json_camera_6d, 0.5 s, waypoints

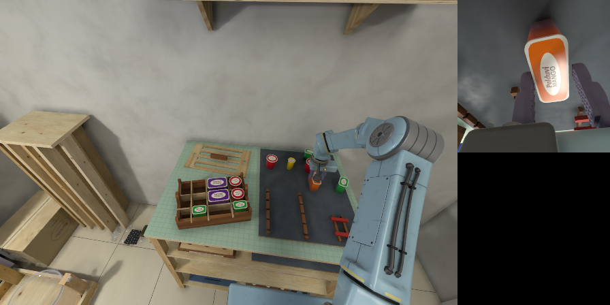R 371 103 872, 0 73 68, 99 9 -10, 39. Camera 739, 0 -73 -68
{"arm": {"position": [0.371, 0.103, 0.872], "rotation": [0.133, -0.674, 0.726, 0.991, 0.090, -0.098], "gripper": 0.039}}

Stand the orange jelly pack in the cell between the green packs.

{"arm": {"position": [0.367, 0.081, 0.851], "rotation": [0.141, -0.675, 0.724, 0.990, 0.097, -0.102], "gripper": 0.032}}
